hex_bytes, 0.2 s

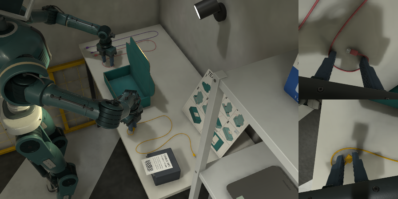R -79 1233 961, 1 100 -1, 61 0 79, 18. L -238 1239 1442, 0 100 1, 80 0 -59, 48. Base. Camera 2072, 0 73 68, 100 0 0

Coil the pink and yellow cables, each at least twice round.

7E68428017F9802358BB17F77E28048087FF2C4904800800800
